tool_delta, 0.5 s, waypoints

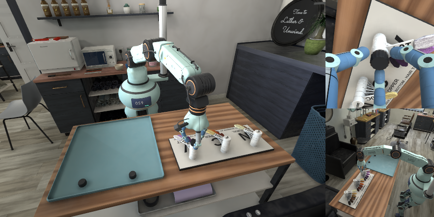R 114 459 465, 0 100 0, -6 0 100, 37, tips 0 -27 147, 23 13 147, -23 13 147. Base. Camera 567, -2 53 85, 100 3 0

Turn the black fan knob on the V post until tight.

R500500500500500479493t500506500i496497500m505497500 B500500500
